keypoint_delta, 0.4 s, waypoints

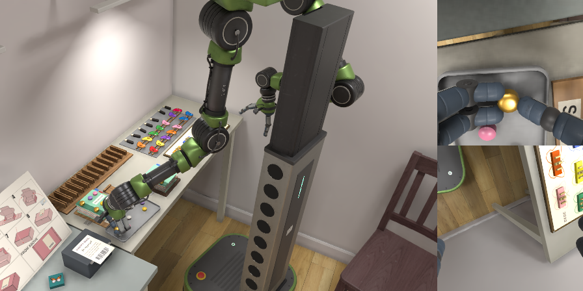R 241 990 1547, -32 91 26, -71 -41 57, 126, tips 0 -75 146, 12 74 147, -12 74 147. L -285 1172 1030, 0 100 0, -76 0 65, 11, tips 0 15 129, 12 -13 131, -12 -12 130. Base. Camera 1179, 5 59 81, 100 -8 0

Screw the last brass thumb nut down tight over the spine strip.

R500500500500500500500500500i500500500m500500500 L515463544509500495491500507t500497498i500503499m500502499 B500500500
